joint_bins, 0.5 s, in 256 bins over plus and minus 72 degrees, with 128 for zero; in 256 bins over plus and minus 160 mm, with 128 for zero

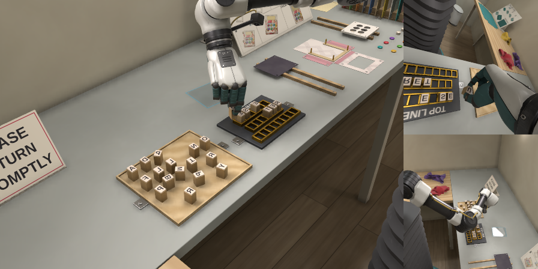R joints 7 47 81 83 -89 -89, 362 -429 77, 1 -1 -100, 14 99 0, 7, tips 16 31 124, 16 60 125, 7 45 63, -10 42 56, -22 42 51. Torso joints 456. Base. Camera 737 274 604, -31 -74 -60, -91 41 -3

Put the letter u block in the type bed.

115 132 138 128 112 95 0 128 128 128 128 128 128 128 128 128 128 128 128 128 128 128 128 128 128 128
